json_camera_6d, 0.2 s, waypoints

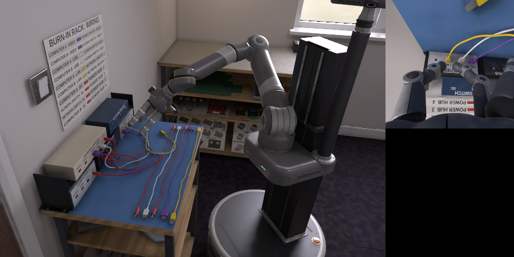R -233 -55 1388, -72 55 42, -9 53 -85, 13, tips 0 -20 175, 30 125 156, 0 16 177, -30 126 156. Base. Camera 756, 3 -85 -52
{"arm": {"position": [-0.233, -0.055, 1.388], "rotation": [0.685, 0.650, 0.329, -0.092, 0.526, -0.846], "gripper": 0.013, "thumb": [0.000, -0.020, 0.175], "index": [0.030, 0.125, 0.156], "middle": [0.000, 0.016, 0.177], "ring": [-0.030, 0.126, 0.156]}, "base": [0.000, 0.000, 0.000]}

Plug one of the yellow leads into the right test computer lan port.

{"arm": {"position": [-0.200, -0.078, 1.369], "rotation": [0.755, 0.598, 0.268, -0.118, 0.526, -0.842], "gripper": 0.017, "thumb": [0.000, -0.021, 0.175], "index": [0.030, 0.125, 0.156], "middle": [0.000, 0.019, 0.178], "ring": [-0.030, 0.125, 0.157]}, "base": [0.000, 0.000, 0.000]}
